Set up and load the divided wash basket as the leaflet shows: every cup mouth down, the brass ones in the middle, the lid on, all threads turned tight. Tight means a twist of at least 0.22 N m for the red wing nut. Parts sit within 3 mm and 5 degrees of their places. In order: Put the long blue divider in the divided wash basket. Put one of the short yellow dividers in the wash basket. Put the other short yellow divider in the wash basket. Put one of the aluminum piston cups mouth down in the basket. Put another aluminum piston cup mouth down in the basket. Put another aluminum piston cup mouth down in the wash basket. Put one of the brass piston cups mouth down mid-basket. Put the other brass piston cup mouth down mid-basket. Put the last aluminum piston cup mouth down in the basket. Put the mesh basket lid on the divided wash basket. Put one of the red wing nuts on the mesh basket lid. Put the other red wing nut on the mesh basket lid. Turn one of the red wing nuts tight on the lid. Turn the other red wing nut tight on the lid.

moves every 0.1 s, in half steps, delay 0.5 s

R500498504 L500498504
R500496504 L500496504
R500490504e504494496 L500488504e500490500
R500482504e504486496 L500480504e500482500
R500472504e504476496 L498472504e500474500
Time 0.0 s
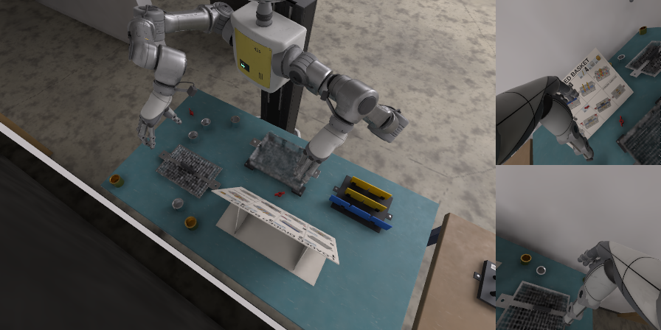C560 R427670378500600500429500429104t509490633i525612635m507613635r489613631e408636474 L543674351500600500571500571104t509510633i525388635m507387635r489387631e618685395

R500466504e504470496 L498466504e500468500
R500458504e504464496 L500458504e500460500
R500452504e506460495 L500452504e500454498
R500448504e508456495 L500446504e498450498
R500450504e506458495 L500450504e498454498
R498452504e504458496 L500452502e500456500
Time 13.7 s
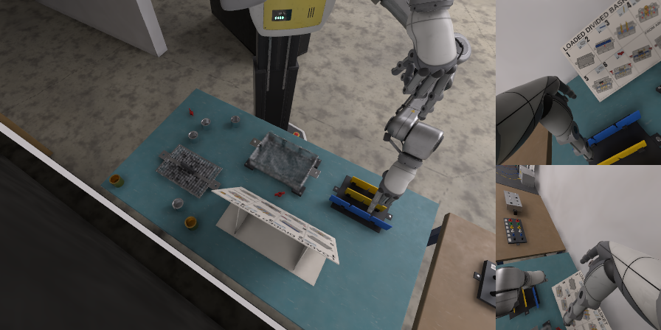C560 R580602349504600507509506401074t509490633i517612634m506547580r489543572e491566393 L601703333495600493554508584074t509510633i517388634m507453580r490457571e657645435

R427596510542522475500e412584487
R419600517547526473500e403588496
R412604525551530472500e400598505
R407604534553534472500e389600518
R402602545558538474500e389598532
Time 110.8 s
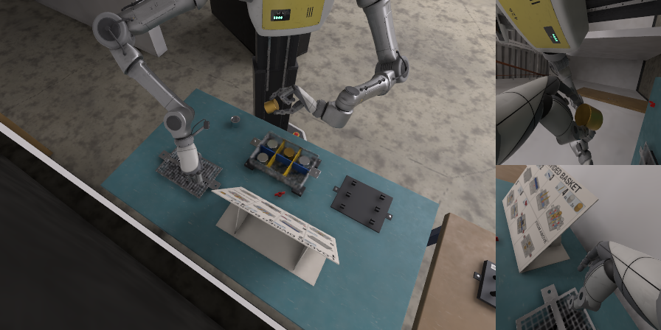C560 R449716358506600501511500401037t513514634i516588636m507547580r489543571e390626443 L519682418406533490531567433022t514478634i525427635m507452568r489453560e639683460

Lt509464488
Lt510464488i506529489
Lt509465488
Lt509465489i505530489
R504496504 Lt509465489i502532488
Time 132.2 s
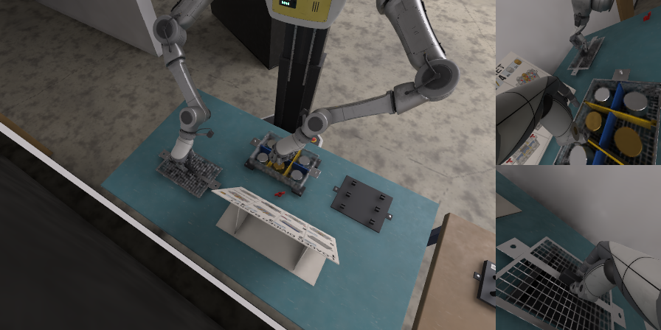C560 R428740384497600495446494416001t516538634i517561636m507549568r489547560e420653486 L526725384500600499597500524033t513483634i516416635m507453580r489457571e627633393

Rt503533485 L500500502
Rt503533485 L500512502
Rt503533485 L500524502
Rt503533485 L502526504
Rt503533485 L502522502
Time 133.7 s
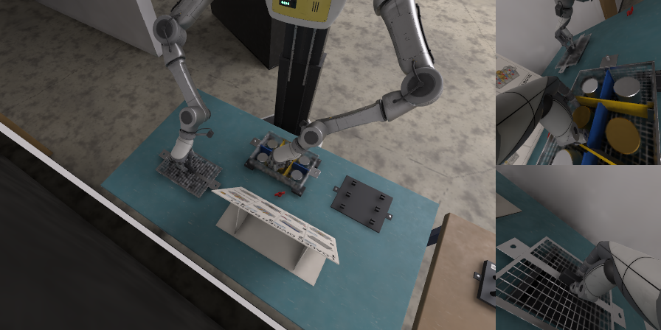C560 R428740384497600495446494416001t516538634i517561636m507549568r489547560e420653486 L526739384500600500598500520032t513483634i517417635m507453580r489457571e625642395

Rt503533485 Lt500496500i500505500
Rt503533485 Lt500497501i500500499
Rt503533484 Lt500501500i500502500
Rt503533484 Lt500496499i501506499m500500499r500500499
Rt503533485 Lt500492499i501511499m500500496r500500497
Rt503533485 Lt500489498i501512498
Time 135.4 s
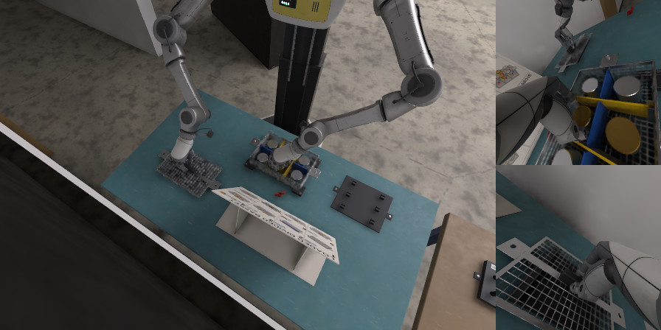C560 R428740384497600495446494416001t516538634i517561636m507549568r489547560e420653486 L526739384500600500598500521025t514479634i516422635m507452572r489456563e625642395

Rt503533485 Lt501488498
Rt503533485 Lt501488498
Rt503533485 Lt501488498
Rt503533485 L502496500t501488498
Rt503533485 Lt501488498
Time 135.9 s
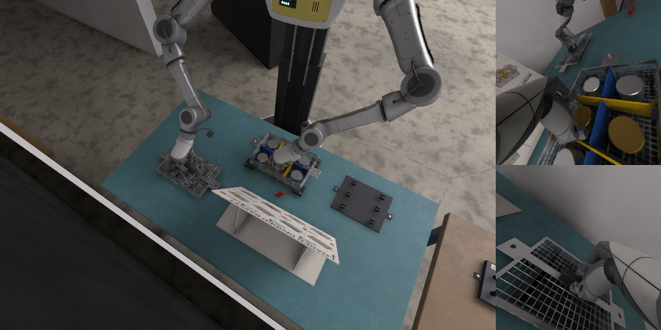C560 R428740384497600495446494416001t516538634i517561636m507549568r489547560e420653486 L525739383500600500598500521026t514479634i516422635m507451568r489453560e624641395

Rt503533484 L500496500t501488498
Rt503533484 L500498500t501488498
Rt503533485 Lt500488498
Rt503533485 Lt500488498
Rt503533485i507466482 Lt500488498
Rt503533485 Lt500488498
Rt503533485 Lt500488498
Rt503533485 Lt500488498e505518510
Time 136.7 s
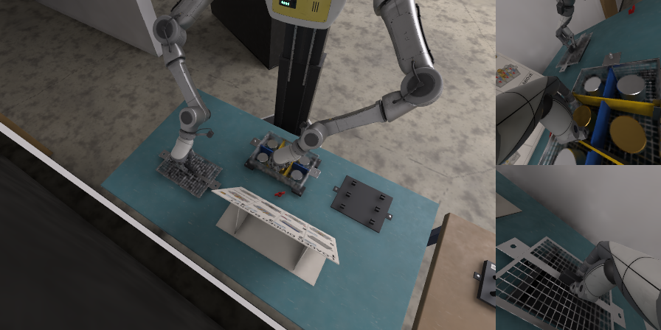C560 R428740384497600495446494416001t516538634i517561636m507549568r489547560e420653486 L525739383500600500598500521026t514479634i516422636m507451568r489453560e624641395

Rt503533485 Lt500488498e514538521
Rt503533485 Lt500488498e517548528
Rt503533485 Lt500488498e518556534
Rt503533485 Lt500488498e514562541
Rt503533485 Lt500488498e511564545
Rt503533485 L500498502t500488498e505568550
Rt503533485 Lt500488498e500572554
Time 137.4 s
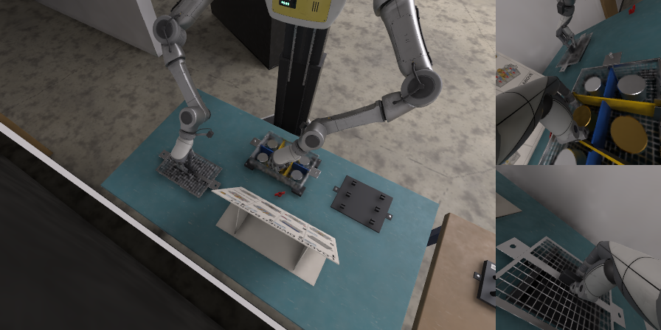C560 R428740384497600495446494416001t516538634i517561636m507549568r489547560e420653486 L525739382500600500598500521026t514479634i516422635m507451568r489453560e628648399

Rt503533485 Lt500488498e492574559
Rt503533485 Lt500489498e486570560
Rt503533485 Lt500488498e486544540
Rt503533485 Lt500488498
Rt503533485 Lt500488498
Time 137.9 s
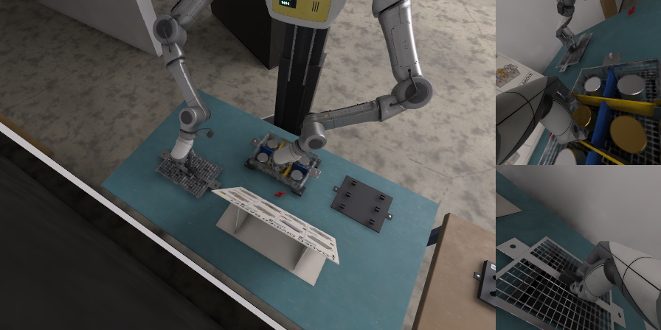C560 R428740384497600495446494416001t516538634i517561636m507549568r489547560e420653486 L525739382500600500598500520026t514479634i516422635m507451568r489453560e631666412

Rt503533485 Lt500488498
Rt503533485 Lt500488498
Rt503533485 L502498502t500493499i501507499
Rt503533485 L502498502500496500500t500499500i500501500
Rt503533485 Lt500501500i500499500
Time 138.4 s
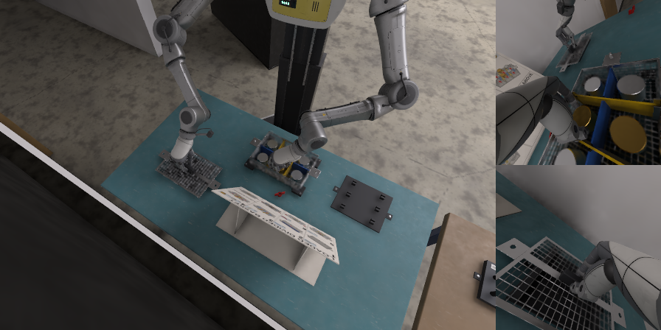C560 R428740384497600495446494416001t516538634i517561636m507549568r489547560e420653486 L525739382500600500598500521026t514479634i516422635m507451568r489453560e630675421

Rt503533485 L502498502500500500500
Rt503533485 Lt500501500i500499500
Rt503533485 Lt500501500
Rt503533485 L502490504t499504500i500497500
Rt503533485 L502470504
Rt503533484 L500454504500504500500t500501500m500500501
Rt503533484 L498444504500510500500t500501500i500497500m500501506r500502505
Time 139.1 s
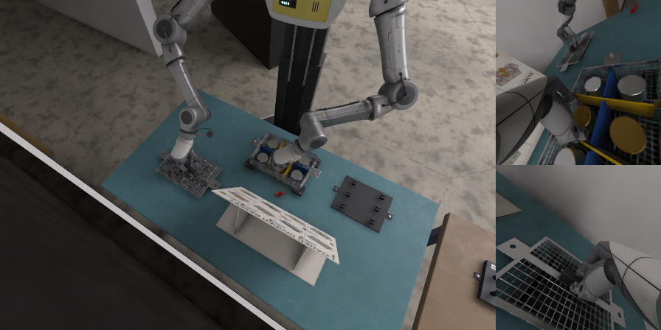C560 R428740384497600495446494416001t516538634i517561636m507549568r489547560e420653486 L526739382500600500598500522028t513480634i516420636m507451568r489453560e630676421

Rt502533485 L493440511500520500500t500500499m500502508r500503507
Rt502533485 L485444528500538500500m500502508r500503507
Rt502533485 L478456541500552500500m499500506r500501506
Rt502533485 L478464543500556500500m499499504
Rt502533485 L484472542502558500500t500500501
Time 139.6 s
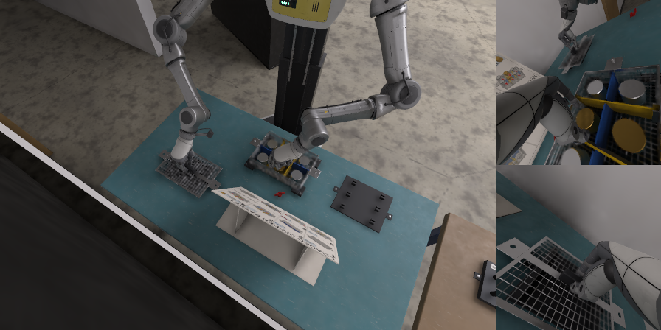C560 R428740384497600495446494416001t516538634i517561636m507549568r489547560e420653486 L526732383500600500598500520033t513483634i516417636m507452568r489453560e632672418

Rt502533485 L490478541502558500500r500500501
Rt502533485 L500482538502558500500m500500501
Rt502533485 L510488537502558500500
Rt502533485 L520494534502558500500
Rt502533485 L529500527502558498500
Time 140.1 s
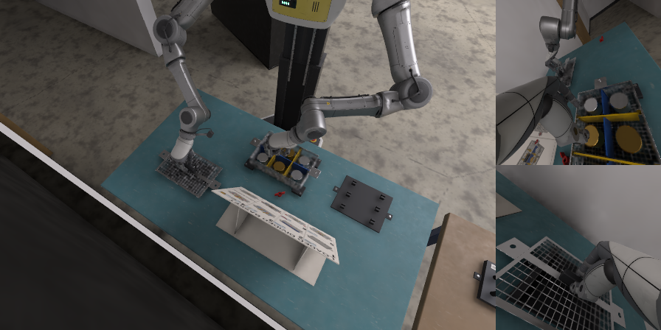C560 R428740384497600495446494416001t516538634i517561636m507549568r489547560e420653486 L521720391500600498598500479033t513483633i516415636m506453579r489457570e629659406

Rt502533485 L538508518502558498500
Rt502533485 L543516507502558498500
Rt502533485 L548524501502558498500
Rt502533484 L552530496502556500500
Rt502533484 L546536497500546500500
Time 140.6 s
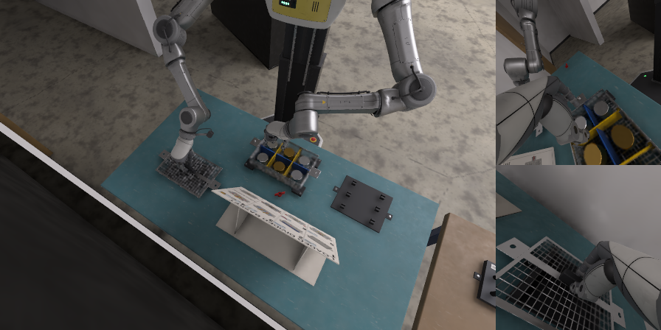C560 R428740384497600495446494416001t516538634i517561636m507549568r489547560e420653486 L523717400499600499573500431034t513483634i516415636m506453580r489457571e623651400

Rt502533485 L528538499500526498500
Rt502533485 L510532501500510498500
Rt502533485 L502518502
Rt502533485
Rt502533484
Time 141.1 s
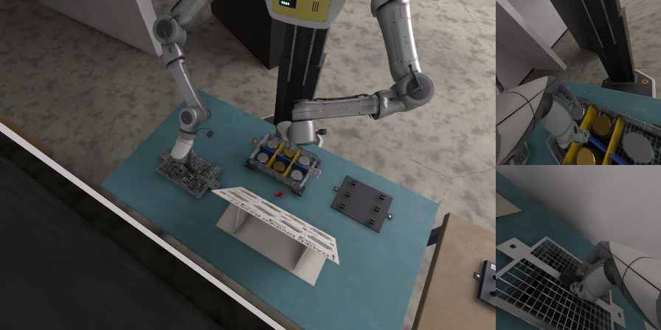C560 R427740384497600495446494416001t516538634i517561636m507549568r489547560e420653486 L535723401499600500529500404034t513483634i516415636m506453580r489457571e620650398

Rt502533484
Rt502533485 L502502502
Rt502533485 L500516500
Rt502533485 L500526500
Rt502533485 L502524502
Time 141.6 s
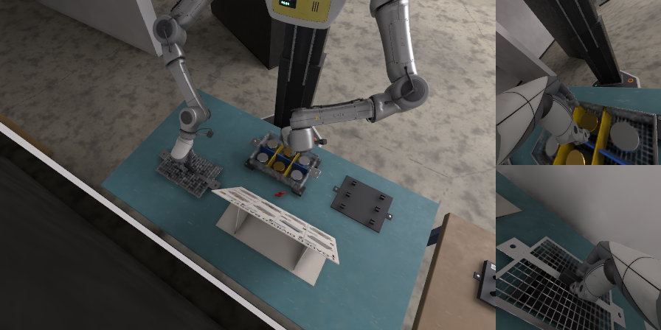C560 R427740384497600495446494416001t516538634i517561636m507549568r489547560e420653486 L537729401499600500521500402034t513483634i516415636m506453580r489457571e619652399

Rt502533485 L502520502
Rt502534485 L502518502
Rt502533485 L502518502
Rt502534484 L500516502
Rt502534484 L500512502
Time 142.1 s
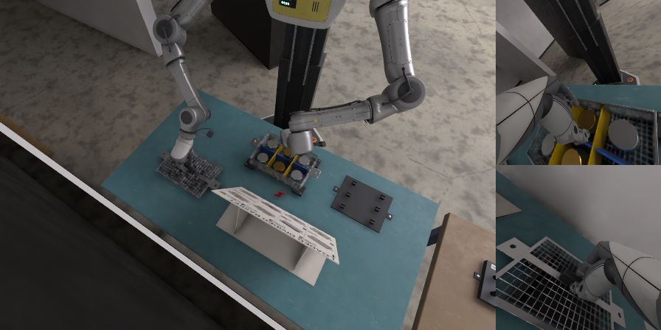C560 R427740384497600495446494416001t516538634i517561636m507549568r489547560e420653486 L537734400500600500521500402034t513483634i516415636m506453580r489457571e617654400

Rt502534484 L502506502i501501500
Rt502534484
Rt502534484
Rt502534484 L502498504t500498500i500503500
Rt502534484 Lt501496500i500506500
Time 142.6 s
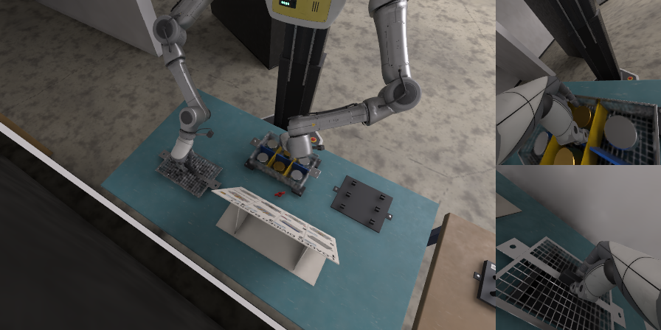C560 R427740384497600495446494416001t516537634i517561636m507549568r489547560e420653486 L537738400500600500521500402033t513483634i516415636m506453580r489457571e616657401

Rt502534484 Lt501496500i500506500
Rt502534484 Lt501496500i500506500
Rt502534484 Lt501496500i500501500
Rt502534484 Lt500499499i500503499
Rt502534484 Lt500495499i500508499m500500499r500500499
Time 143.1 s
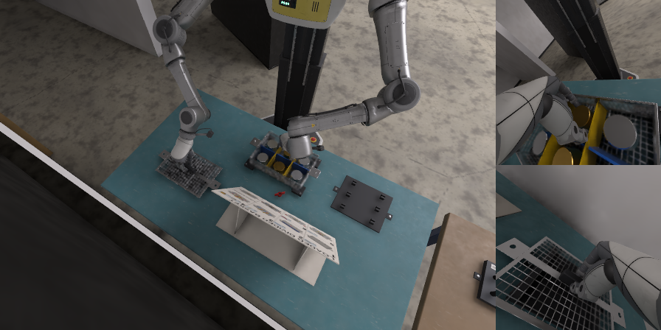C560 R427740384497600495446494416001t516537634i517561636m507549568r489547560e420653486 L537739400500600500521500402030t513482634i516419636m506453580r489457571e616657401

Rt502534484 Lt500491499i501513498m500500496r500500497
Rt502534484 Lt501488498i502513497
Rt502534484 Lt501488498m500500497r500500497
Rt502534484 Lt501487498i501513498m500500497r500500497
Rt502534484 Lt501487498m500500497r500500497
Rt502534484 Lt501487498i501513498m500500497r500500497
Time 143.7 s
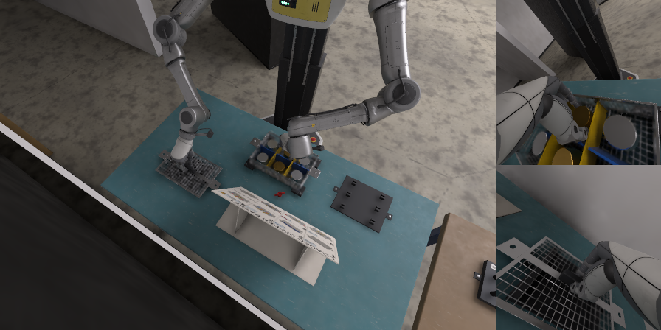C560 R428740384497600495446494416001t516537634i517561636m507549568r489547560e420653486 L537739400500600500521500402026t514479634i516422636m506453578r489457570e616657401

Rt502534484 Lt501487498m500500497r500499497
Rt502534484 L498496502t501487498m500500497r500499497
Rt502534484 L496496504t501487498m500500497
Rt502534484 L494498505t501487498m500499497r500499498
Rt502534484 Lt501487498
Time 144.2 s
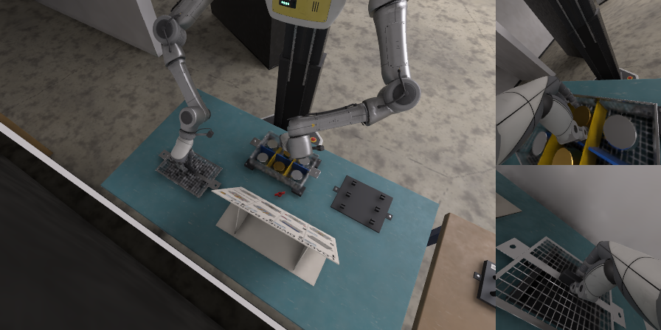C560 R428740384497600495446494416001t516537634i517561636m507549568r489547560e420653486 L537739400500600500521500402025t514479634i516423636m507453573r489457565e616657401

Rt502534484 Lt501487498r500499499
Rt502534484 Lt501487498r499498499
Rt502534484 Lt501487498
Rt502534484 Lt501487498
Rt502534484 Lt501492499i501508499
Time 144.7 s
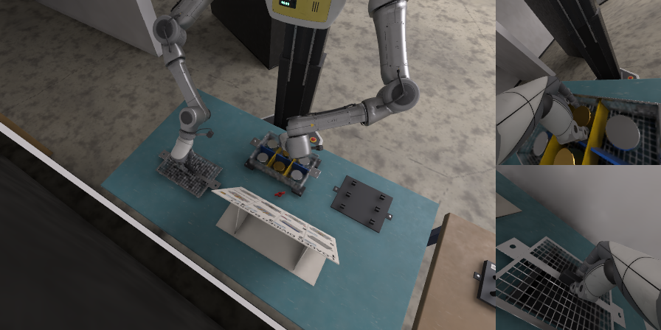C560 R428740384497600495446494416001t516537634i517561636m507549568r489547560e420653486 L536739401500600500521500402026t514479634i516423636m507452568r489455561e615657401

Rt502534484 L500498502500498500500t500499500i500501500r500501500
Rt502534484 Lt500501500i500499500
Rt502534484 L502496502
Rt502534484 L502496500t500501500i500499500
Rt502534484
Rt502534484 L502490502t499504500i500496500
Rt502534484 L502472502t499503500
Rt502534484 L502454502t500501500m500500502r501501502
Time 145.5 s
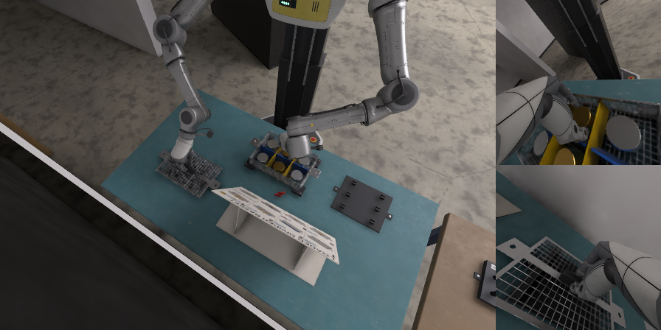C560 R428740384497600495446494416001t516537634i517561636m507549568r489547560e420653486 L536739401500600500522500402028t513481634i516421636m507452568r489454560e615657401

Rt502534484 L502444504500494500500t500501500i500497500m500501506r501501506
Rt502534484 L504444502500482500500t500499500i500498500m500500506r500501506
Rt502534484 L508446499500462500500m500500507r500501506
Rt502534484 L513448495500448500500i500500499m500500506r500501505
Rt502534484 L517454494502444500500m500501505r500501504
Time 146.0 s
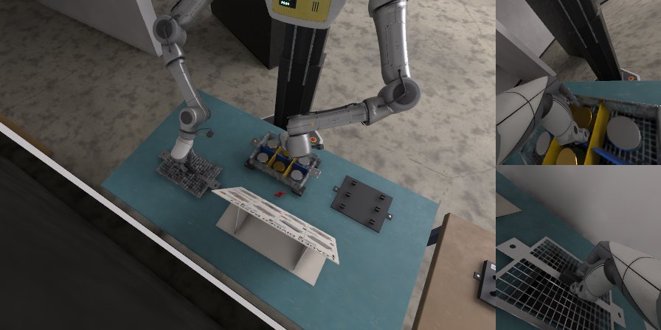C560 R427740384497600495446494416001t516537634i517561636m507549568r489547560e420653486 L536735400500600499522500402033t513484634i516417636m507452568r489454560e617654400

Rt502534484 L517464492502444502500
Rt502534484 L519476490500444502500r500500501
Rt502534484 L521486488500442502500r500500501e559492522
Rt502534484 L523500488500442502500e555500528
Rt502534484 L523514490500444500500
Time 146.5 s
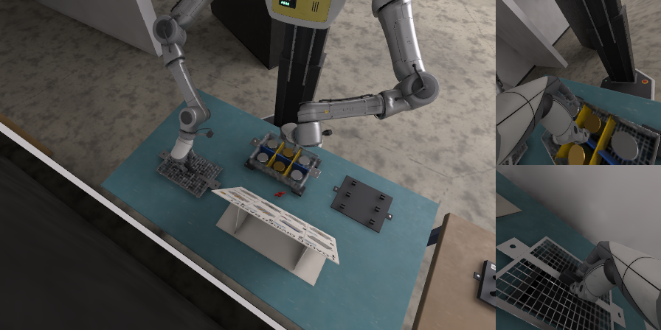C560 R427740384497600495446494416001t516537634i517561636m507549568r489547560e420653486 L538720399500600499550499414033t513483634i516415635m507453578r489456569e631649401

Rt502534484 L523522490500444500500
Rt502534484 L523526490498444502500
Rt502534484 L525526487498444502500
Rt502534484 L529526485498444500500
Rt502534484 L532522482498444500500
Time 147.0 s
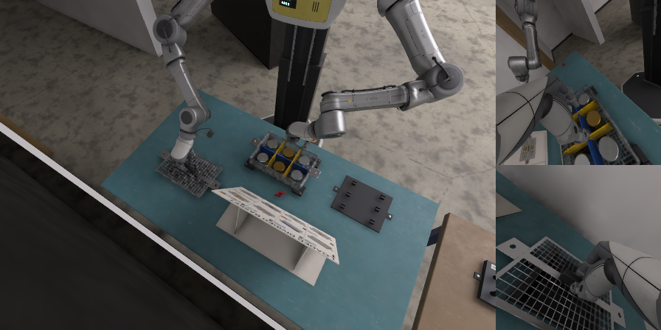C560 R428740384497600495446494416001t516537634i517561636m507549568r489547560e420653486 L543716396500600500588500452033t513483634i516415635m507453580r489456571e647649408

Rt502534484 L530522483498454500500
Rt502534484 L517528492498474500500
Rt502534484 L506530499498490500500
Rt502534484 L500518502
Rt502534484 L500506502
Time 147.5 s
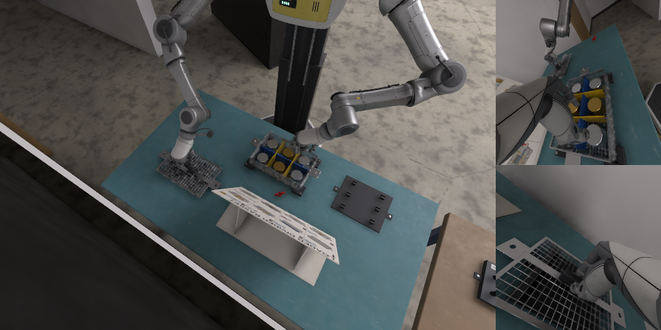C560 R428740384497600495446494416001t516537634i517561636m507549568r489547560e420653486 L550723392500600501600500503033t513483634i516415635m507453580r489456571e657658422

Rt502534484
Rt502534484
Rt502534484 L500504502
Rt502534484 L500516502
Rt502534484 L500526502
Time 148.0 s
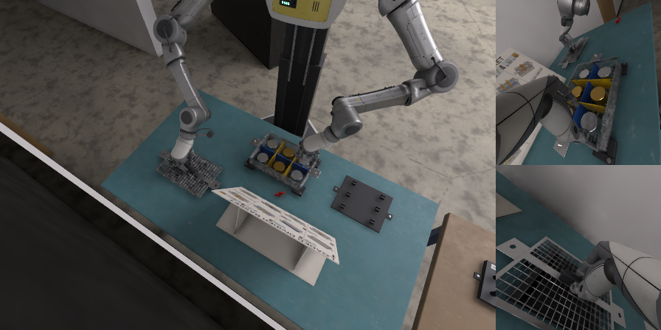C560 R428740384497600495446494416001t516537634i517561636m507549568r489547560e420653486 L553728389500600500598500521033t513483634i516415635m507453580r489456571e658663427

Rt502534484 L500524502
Rt502534484 L500520502
Rt502534484 L500518504
Rt502534484 L500518504
Rt502534484 L500516502
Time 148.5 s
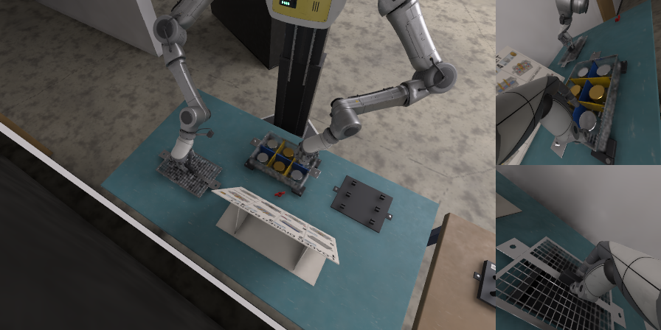C560 R428740384497600495446494416001t516537634i517561636m507549568r489547560e420653486 L553732389500600500598500521033t513483634i516415635m507453580r489456571e657665428

Rt502534484 L500512502
Rt502534484 L502506502
Rt502534484
Rt502534484
Rt502534484 Lt500498500i500503501
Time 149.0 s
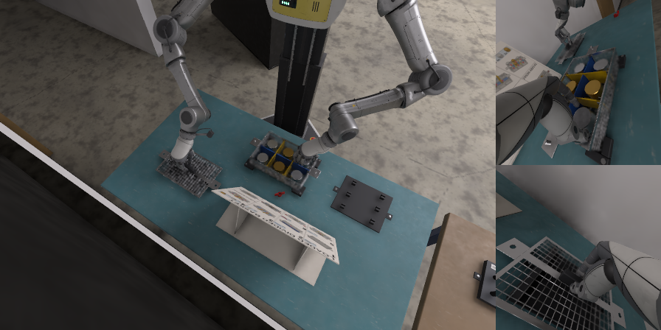C560 R428740384497600495446494416001t516537634i517561636m507549568r489547560e420653486 L553738390500600500598500521033t513483634i516415635m507453580r489456571e655667429

Rt502534484 Lt501495500i500505501
Rt502534484 Li500505500
Rt502534484 Lt501496500i500506500
Rt502534484 Lt500499499i500504499
Rt502534484 Lt500495499i501508499m500500499r500500499
Rt502534484 L500498502t500490498i501511498m500500497r500500497
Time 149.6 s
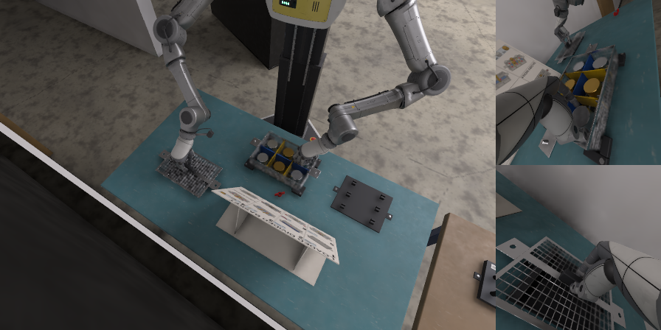C560 R428740384497600495446494416001t516537634i517561636m507549568r489547560e420653486 L553739389500600500598500521030t513481634i516417636m507453580r489456571e655668430

Rt502534484 Lt501487498i501512498m500500496
Rt502534484 Lt501487498r500500497
Rt502534484 Lt501487498i501512498m500500497r500500497
Rt502534484 Lt501488498m500500497r500500497
Rt501534484 Lt501488498m500500497r500500497
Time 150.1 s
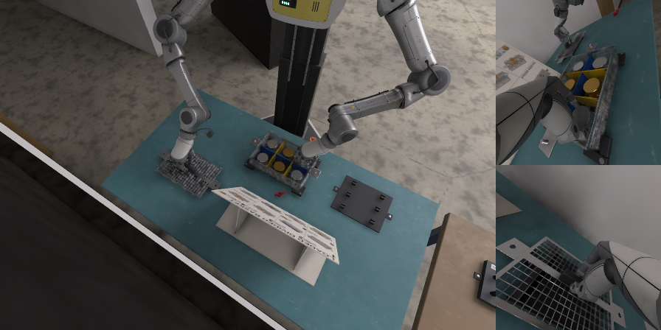C560 R428740384497600495446494416001t516537634i517561636m507549568r489547560e420653486 L553739389500600500598500521026t514479634i516421636m507453579r489456571e655668430

Rt501534484 Lt501488498m500500497r500499497
Rt501534484 Lt501488498m500500497r500499497
Rt501534484 L502496502t501488498m500500497r500499497
Rt501534484 Lt501488498m500499497
Rt501534484 L502498504t501488498r500499498
